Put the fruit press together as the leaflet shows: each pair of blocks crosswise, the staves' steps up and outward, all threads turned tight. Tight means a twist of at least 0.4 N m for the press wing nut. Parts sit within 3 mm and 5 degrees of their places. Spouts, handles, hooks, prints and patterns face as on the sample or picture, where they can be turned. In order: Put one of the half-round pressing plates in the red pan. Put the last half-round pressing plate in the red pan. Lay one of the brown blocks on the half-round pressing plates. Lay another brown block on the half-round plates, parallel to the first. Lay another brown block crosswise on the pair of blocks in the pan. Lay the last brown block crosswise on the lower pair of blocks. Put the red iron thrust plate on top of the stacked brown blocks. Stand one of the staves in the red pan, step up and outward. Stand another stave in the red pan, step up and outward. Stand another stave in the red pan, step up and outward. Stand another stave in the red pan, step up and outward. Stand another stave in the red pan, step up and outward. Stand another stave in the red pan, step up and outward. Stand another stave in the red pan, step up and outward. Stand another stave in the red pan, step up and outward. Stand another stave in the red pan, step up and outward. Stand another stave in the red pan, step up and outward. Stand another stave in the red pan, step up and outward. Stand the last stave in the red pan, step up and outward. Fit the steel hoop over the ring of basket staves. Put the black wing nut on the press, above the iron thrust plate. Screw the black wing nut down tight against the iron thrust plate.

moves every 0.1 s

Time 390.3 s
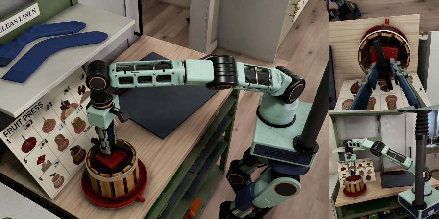C543 R449725451499600501457500410032e536664463

R500502500500544500500
R500502500500546500500
R500501500500545500500
R500501500500545499500
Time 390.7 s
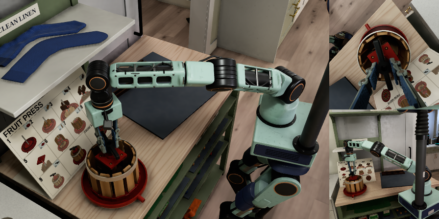C543 R449725451499600501410499457032e536665461

R500501500500546499500
R500501500501546499500
R500501500501546499500
R500501500500546499500
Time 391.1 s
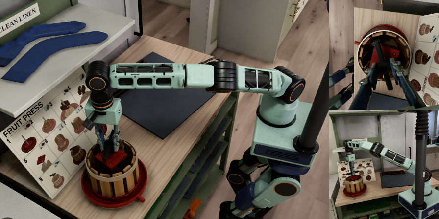C543 R449725451499600501403499525032e536666460

R500501500500539500500
R500501500500522500500
R500501500500507500500
hold
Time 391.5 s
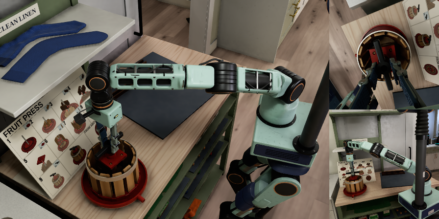C543 R449725451499600501419499559032e536667460

hold
R500499500
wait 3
R500500500500500500511
hold
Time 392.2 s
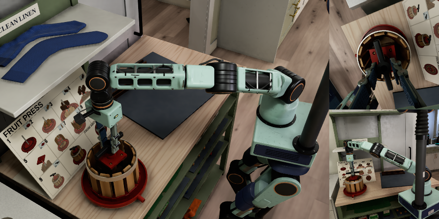C543 R449725451499600501419499559039e536667460

hold
hold
R501498501
R504489505
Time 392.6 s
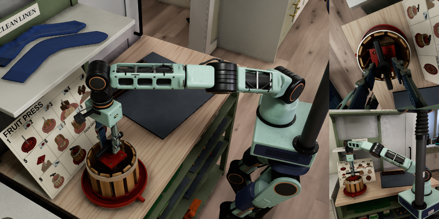C543 R449724452499600501419499559043e536666460

R508479511
R511479516
R513486517
R514494514500499500500
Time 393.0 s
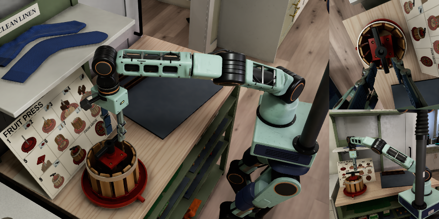C543 R454717458499600500419499559043e541659460

R515498509500497500500
R515500495500494500500
R515501480501491500460
R510506470501489500460
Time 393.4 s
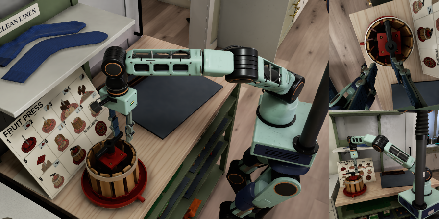C543 R461717454498600500413499549036e549653457

R503511469501489499460
R493517471500489499500
R484519473500489500500
R476513478500489500500
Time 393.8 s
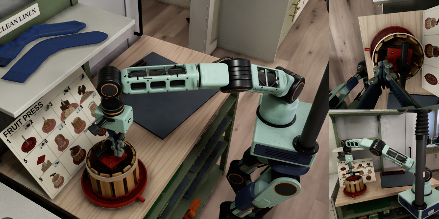C543 R456724441499600501406499534000e545660454

R471506485499489500500
R474502496499491500500
R479500502499493501500
R485499504499494501500
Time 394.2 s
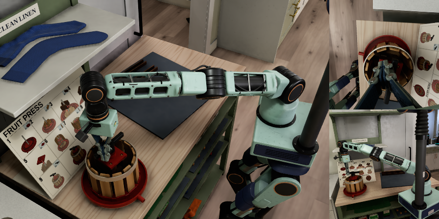C543 R447725439499600501403499522000e529675464

R491499504e479522523
Re491510511
R500500500
R501500500499500500500
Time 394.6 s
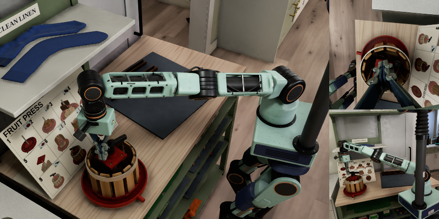C543 R445725440499600501402499519000e524681470

R500500500e499499500
hold
hold
R495500501499498503500
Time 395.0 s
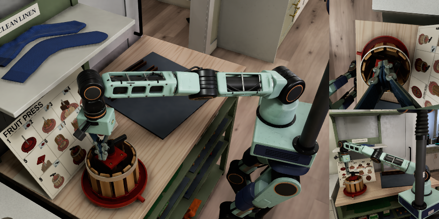C543 R445725440499600500402499519000e524681470

R491500504498496506500e525470475
R489499508498494508500
R484499515498492509500
R485500523499489508500
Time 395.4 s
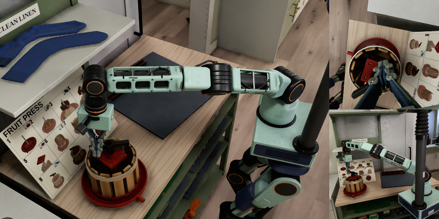C543 R439725445487599496401488508000e533669462

R491500531500487505500
R500500534502487502500
R511500534502486501500
R523500527503485501500
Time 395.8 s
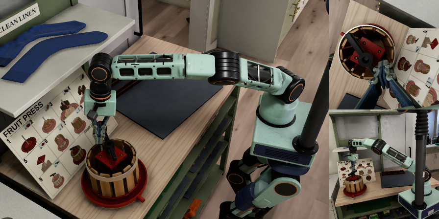C543 R441725460485599495402484487000e538660464

R532500518503486501500
R536500507503486501500e534472491
R537501495503486500500e534477490
R533500483503486500500
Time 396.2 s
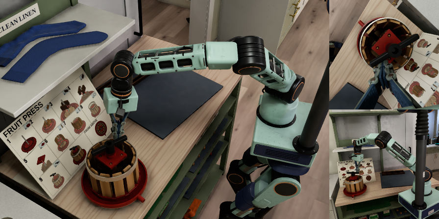C543 R456725461484599495407483466000e553647460

R525500473503486500500
R515501466503486499500
R503501463503486500500
R490501465502486500500
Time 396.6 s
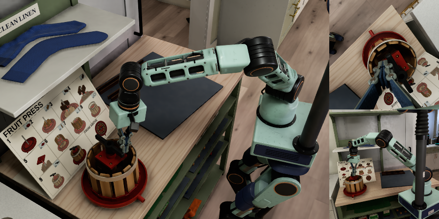C543 R461725448484599496416485449000e559646456

R479501470501486500500
R469501480501486500500
R464501491501486501500
R463501504501486501500
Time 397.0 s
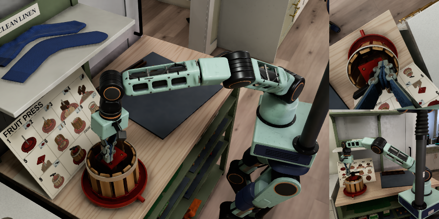C543 R447725439485599496431487429000e546657457

R467500516501486501500
R473500526501486502500
R483500532501485502500
R495499535501485502500e501489510
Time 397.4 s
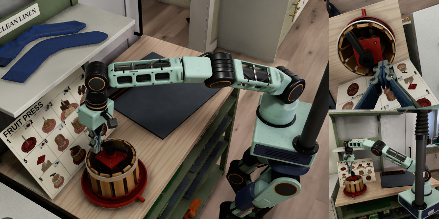C543 R438726449485599496446488417000e535664465

R507499536502486501500
R519500530502486501500
R529500522503486501500
R536500511503486501500
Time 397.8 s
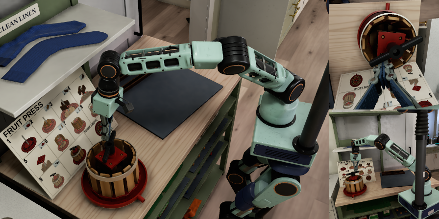C543 R447726463485599495468490406000e544652467

R537500498503486501500
R535500487503486500500
R528500476503486500500
R518501468503486500500e514496489
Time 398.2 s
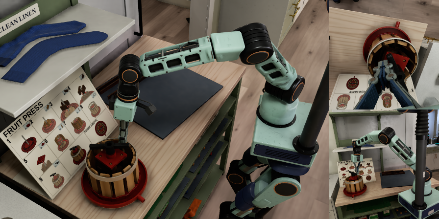C543 R461726455484599495489494401000e557641466

R507501463502486500500e503505486
R494501464502486500500
R482501468502485500500
R472501477502486500500
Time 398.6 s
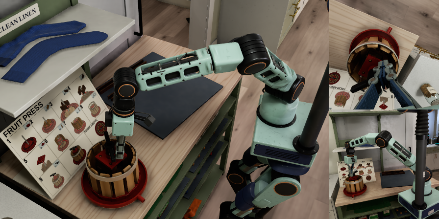C543 R456726441485599496511498401000e554646460

R465501487502486501500
R463501499501486501500
R465500512501486501500
R470500523501486502500
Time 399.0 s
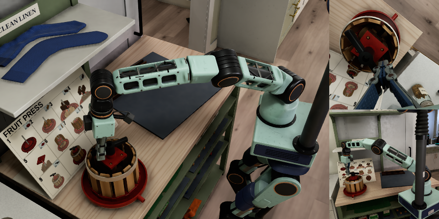C543 R443726441486599496530501404000e538660463

R480500531501486502500
R491499535501486501500
R502499535502486498500
R512500530503487495500
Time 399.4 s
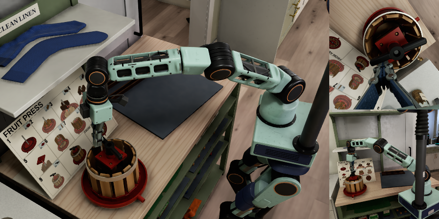C543 R438726456487599496550503413000e534660471

R520500523504488493500
R524500517504489493500e507492499
R526500508503489494500e512489495
R521495502502492496500
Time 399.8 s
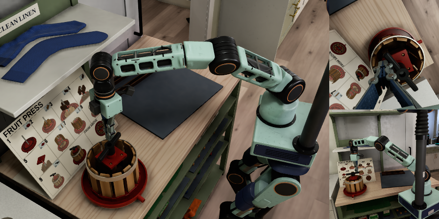C543 R449726463498600499565501424000e538655472

R509486501502496498500
R498480500
R495482496
R497488489500500500540
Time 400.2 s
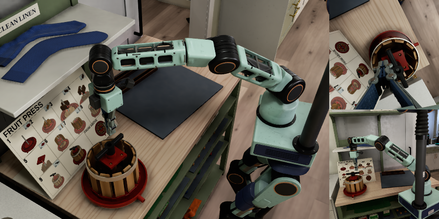C543 R449719462499600501567501426000e538655472

R499495481500500500540
R499500477500500500540
R499503476500501500540
R500502481499500500535
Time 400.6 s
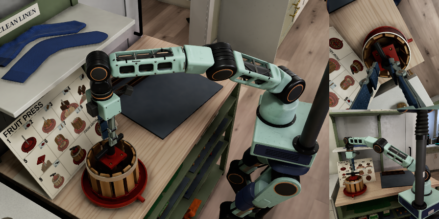C543 R449719452499600501567502425036e535659470

R501501491
R500500498
hold
hold
R499507501501503500500
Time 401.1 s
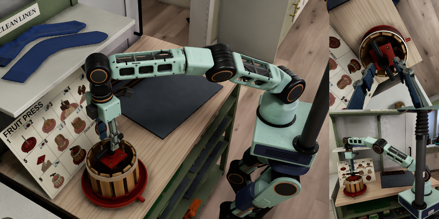C543 R449719451499600500567501426050e535660469

R499514501501505499500
R500520500
R500520500500501500500
R500511500
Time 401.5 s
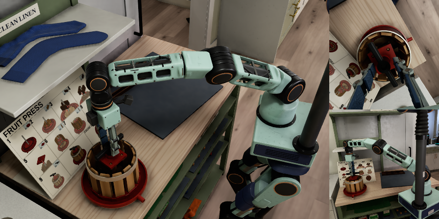C543 R449727451500600501564501423050e535661468

hold
R500500500
R500500500500500500460
R500500500500500500460
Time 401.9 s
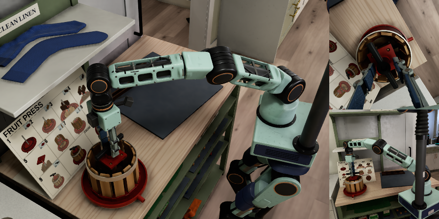C543 R449727451500600501563501423046e535661468

R500500500500500500460
R500500500500500500460
hold
hold
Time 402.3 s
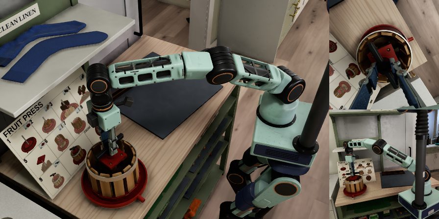C543 R449727451500600501563501423031e535661468

hold
hold
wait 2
R500500499500516500500
R500500499500532500500
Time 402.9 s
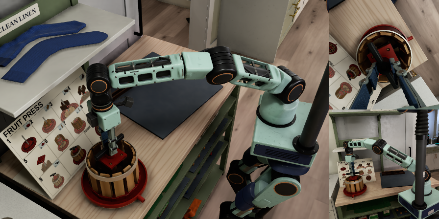C543 R449727451500600501561501421031e535661468

R500500499500536500500
R500500499500537501500
R500500499500537501500
R500500499500537500500e501504493
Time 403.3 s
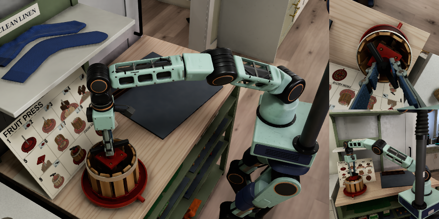C543 R449727451499600501502501400030e535662466

R500500499500537500500
R500500499501537500500
R500500499501537500500
R500500499501537500500
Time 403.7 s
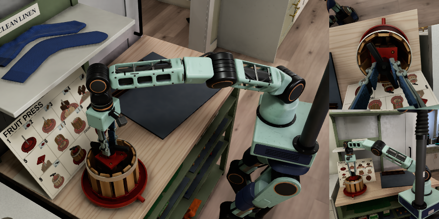C543 R449727451500600501448501414030e535663464

R500500499501538500500
R500500499501537500500
R500500499501537500500
R500500499501537500500
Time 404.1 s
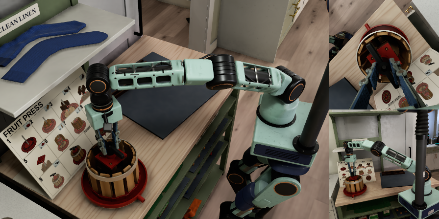C543 R449727451500600501410500456030e536664463

R500500499500538500500e501505494
R500500499500537501500
R500500499500537501500
R500500499500537501500
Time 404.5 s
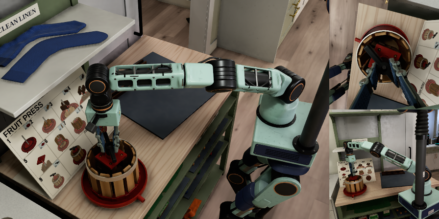C543 R449727451500600501401500512029e536666461

R500500499500537501500
R500500499501536501500
R500500499501528500500
R500500499500520500500
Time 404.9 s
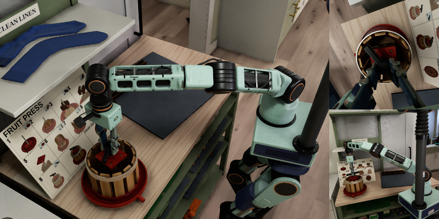C543 R449727451500600501419499559029e535667460

R500500499500516501500
R500500499500515501500
R500500499500515501500
R500500499500515500500
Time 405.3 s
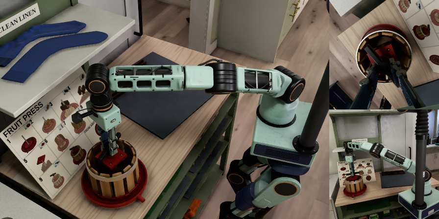C543 R449727451500600501433499575029e536667460

R500500499500516500500
R500500499500516500500
R500500499500515500500
R500500499500515500500
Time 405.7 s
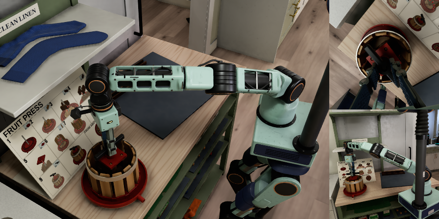C543 R449727451500600501455499589029e536667460

R500500499501510500500
hold
hold
R500500500500500500500
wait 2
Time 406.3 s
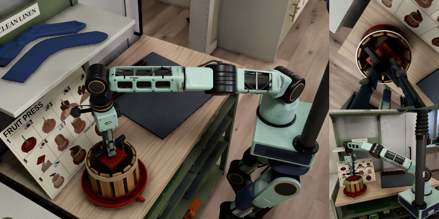C543 R449727451500600501462499592029e535668460

hold
hold
R500500499500505500500
R500500499500510500500
R500500500500509500500
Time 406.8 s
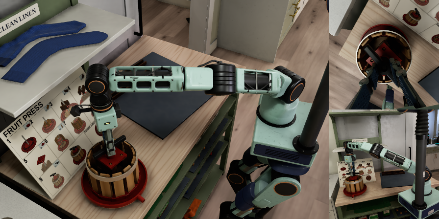C543 R449727451500600501466499594029e535668460

hold
R500500500
hold
R500500500500503500510
hold
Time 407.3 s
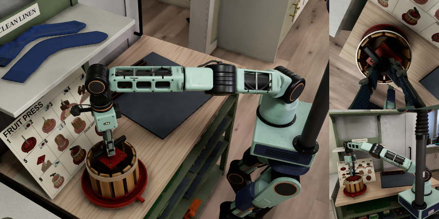C543 R449727451500600501469499595030e535668460

hold
hold
R501499500
R507494502
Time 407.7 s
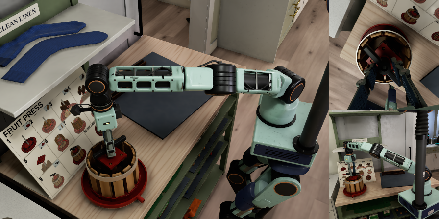C543 R449727451500600501471499596040e536668459

R514487504
R518483505
R518484507500498500500
R521484508500492500500
